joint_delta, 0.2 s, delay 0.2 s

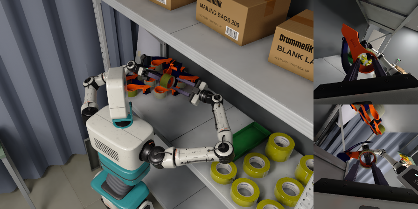R joints 114 59 -99 100 6 50 -113, 450 -63 292, 0 100 0, -82 0 -57, 46. L joints 85 50 -63 102 -25 44 -20, 450 8 280, 0 -100 0, -82 -1 58, 44. Torso joints 389. Base. Camera -643 -811 1301, 58 48 -66, 61 -79 -3

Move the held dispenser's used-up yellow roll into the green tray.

R494495502504500490495500 L500500501499500501499514 B500500500
